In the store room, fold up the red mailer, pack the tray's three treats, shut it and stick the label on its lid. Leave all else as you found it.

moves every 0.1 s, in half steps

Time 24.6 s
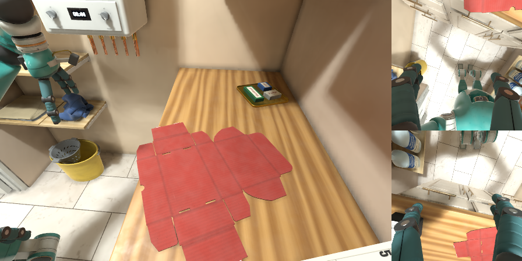C542 R428589266499600501477499597126t500425646i512574647m488574647e400557202 L408573364500600499522499403126t500575645i512426647m488426647e356550404

Rt500501500i500499500m500499500 Lt500499500i500501500m500501500
R512500509493480495500t500509500i500491500m500491500 L519512502501500485500t500491500i500509500m500509500
R534500523480448486500t500512500i500488500m500488500 L550530503500500463500t500488500i500512500m500512500e492524528
R547502535471428482500t500511500i500489500m500489500 L569542507501500449500t500489500i500511500m500511500e491542543
R549502536469422480500t500508499i500490499m500490499 L576546509499500443500t500491500i500511500m500511500e492552547
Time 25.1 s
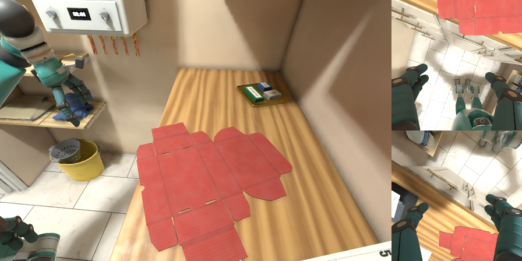C542 R435590271512599488443516580107t500437646i512561647m488561647e404555209 L420579366527596501522495403108t500563646i512438647m488438647e354555409

R549502534469422480500t500507500i500489500m500489500 L577546507499500441500t500493500i500511500m500511500e486552546
R548502532471422480500t500506500i500489500m500489500 L575546506499500443500t500494500i500511500m500511500e479544542
R549502534471422480500t500506500i500488500m500488500 L575546506499500443500t500494500i500511500m500511500
R550502532470422478500t500507500i500489500m500489500 L577548505499500443500t500494500i500511500m500511500
R550504532468422478500t500508500i500490500m500490500 L556536504500500455500t500493500i500510500m500510500
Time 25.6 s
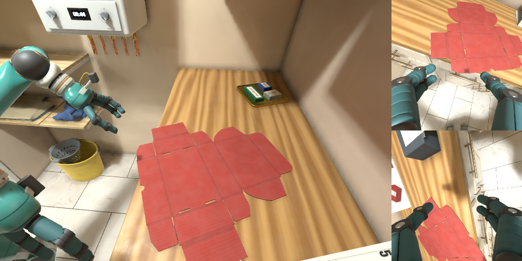C542 R449590280542589482412545516081t500447646i512545647m488545647e408555219 L441591368571571502517486402082t500553646i512455647m488455647e350567419

R550504530469420480500t500508500i500495500m500495500e504506499 L525516501t500492500i500504500m500504500
R548502530471420480500t500509500i500497500m500497500e500504492 Lt500491500i500504500m500504500
R549502528471422480500t500508500 L500500500t500491500
R551504527471422480500t500505500i500492499m500492499 Lt500499500i500505500m500505500
R552504529469420480500t500500499i500499500m500499500 Lt500489498i500513498m500513498
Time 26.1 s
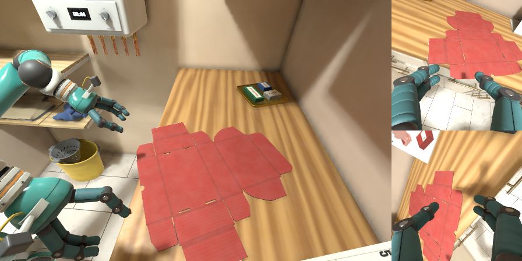C542 R463591289566575501438554443064t500457646i512538646m488538646e409558217 L443592368574567502516485402066t500544646i512461647m488461647e350569420

R551504527469422480500t500505500i500496500m500496500 Lt500500499i500501500m500501500
R551504527471422480500t500502500i500503500m500503500 Lt500488498i500506499m500506499
R553504527471420480500e500522473 Lt500502501i500494501m500494501
R554502529469420480500t500499500 Li500495500m500495500
R551502527471422482500
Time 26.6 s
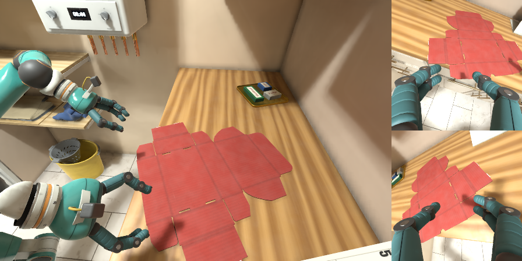C542 R477591298567567531505539408063t500459646i512540646m488540646e410565211 L443592368574567502516485402061t500540646i512462647m488462647e350569420

R551504527471422482500
R551502527471426482500
R549502528473428481500
R542500523478438484500
R523502513488464491500
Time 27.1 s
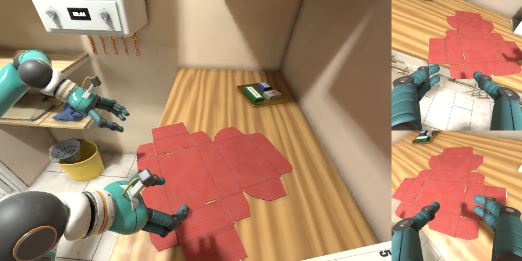C542 R489592305551567554563514423064t500459646i512540646m488540646e415572215 L443592368574567502516485402064t500541646i512460646m488460646e350569420

hold
R500500498500498498500
R500500498
hold
hold
L500502498498500500500
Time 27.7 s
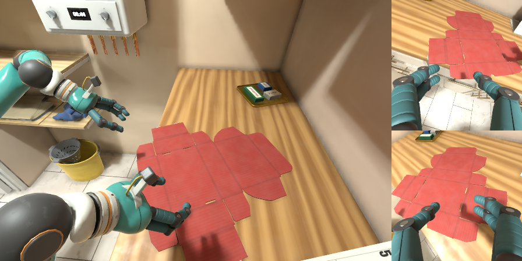C542 R489592306550567555565513425064t500459646i512540646m488540646e416573216 L443592368574567502516485402064t500541646i512460646m488460646e350569420

L500504490492502500500
L498504482484502502500
L498506474474500504500
L496506466466500506500
L495506458461500507500
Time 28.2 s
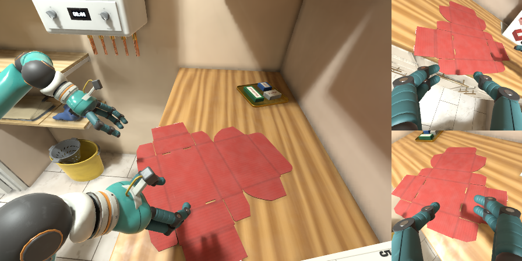C542 R489592306550567555564513425064t500459646i512540646m488540646e416573216 L442593361572568487516465408064t500541646i512460646m488460646e350570421

L493502452453500509500
L494498446443500511500
L491488443436498515500
L491478441428496518500
L491466443420494520500
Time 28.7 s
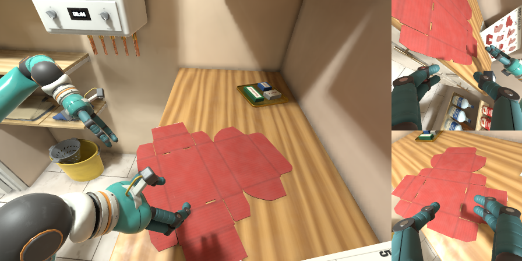C542 R489592306550567555564513425064t500459646i512540646m488540646e416573216 L440590345566557451525422443064t500541646i512460646m488460646e349575423

L493452450415492523500
L495438460408490527500
L500424473402488530500
L506414490397486534500
L515406511391484537500
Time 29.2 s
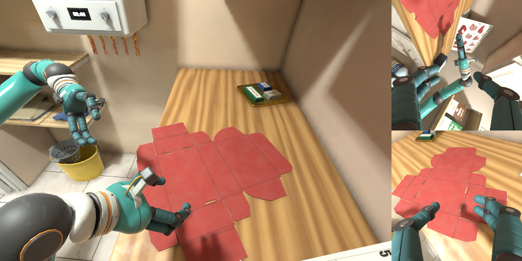C542 R489592306550567555564513425064t500459646i512540646m488540646e416573216 L440569337564515425550417526064t500541646i512460646m488460646e347580426

L524406532388486542500
L530416542385488546500
L540438542387492552500
L547468526390498558500
L554506502396504565500
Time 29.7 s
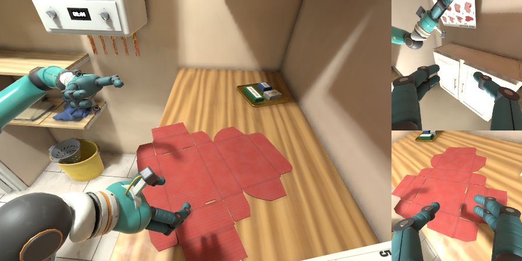C542 R489592306551567555564513425064t500459646i512540646m488540646e416573216 L451552347574473439565508575064t500541646i512460646m488460646e349586427

L558542477401508570500
L558572456409508576500
L553592445414506581500
L543592447418500582500
L536578469418492580500e548506467
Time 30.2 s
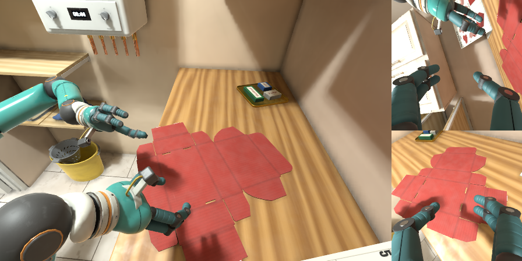C542 R489592306550567555564513425064t500459646i512540646m488540646e416573216 L465573336589487456527593526064t500541646i512460646m488460646e365593419

L522532507415478570500e530490477
L507478548416466556500e508474488
L488434581417460541500e491462498
L471418599419456533500e477460509
L457424600420458528500e474462510
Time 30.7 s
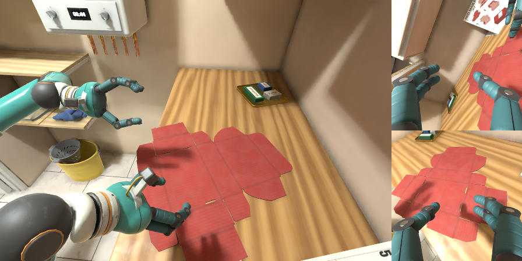C542 R489592306550567555564513425064t500459646i512540646m488540646e416572216 L463563354599505491491587451064t500541646i512460646m488460646e366586417

L452452587420462528500e474468510
L456492567425466529500e477478509
L464526547431470532500
L472550529438476535500
L477566515444480533500
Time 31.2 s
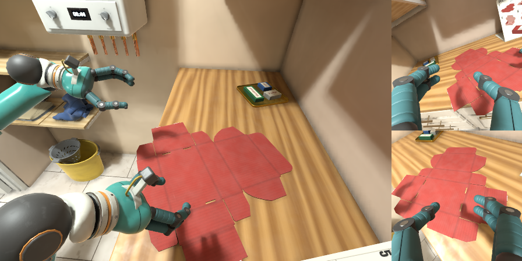C542 R489592306550567555564513425064t500459646i512540646m488540646e416572216 L452567368594533506494536407064t500541646i512460646m488460646e360582420

L477570507450480532500
L478570503456482533500e498506502
L480562501462484529500
L480556501467484526500
L481548498473486525500
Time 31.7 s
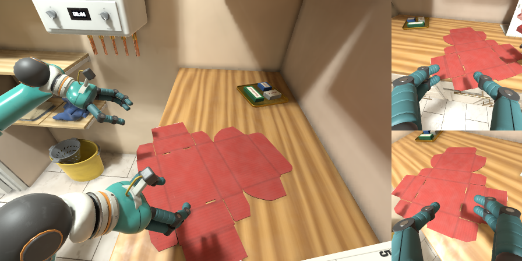C542 R489592306550567555564513425064t500459646i512540646m488540646e416572216 L446585368582557503505499400064t500541646i512460646m488460646e360585421

L483540498478488521500
L485532497483490516500
L489522498488492511500
L494514499492494508500
hold
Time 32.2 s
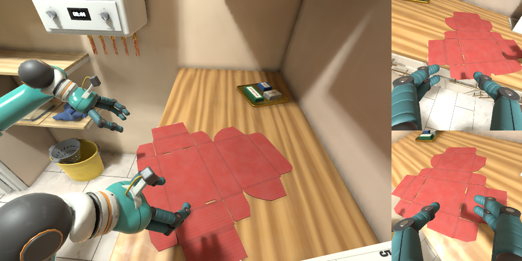C542 R489592306550567555564513425064t500459646i512540646m488540646e416572216 L443592368574567502514487402064t500541646i512460646m488460646e360587421

L498502498
hold
hold
hold
Le504506499
Le515522495
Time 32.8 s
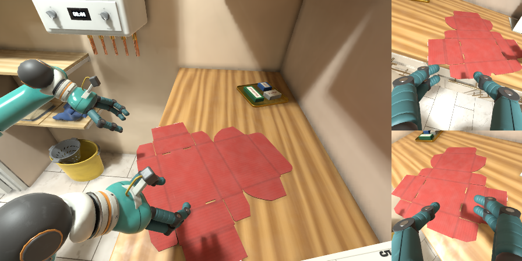C542 R489592306551567555564513425064t500459646i512540646m488540646e416572216 L443592368574567501514487402064t500541646i512460646m488460646e361587421

Le523538493
Re500502500 Le526542488
Le527542486
Le527540484
hold
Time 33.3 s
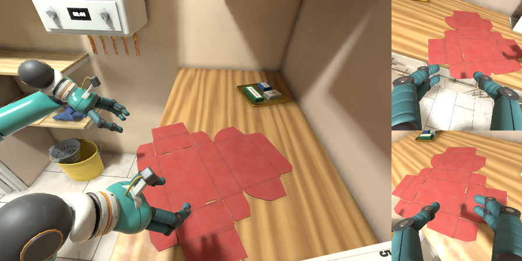C542 R489592306551567555564513425064t500459646i512540646m488540646e416572216 L443592368574567501513487402064t500541646i512460646m488460646e368599417

hold
hold
hold
B501501499
B505506496
B510512491
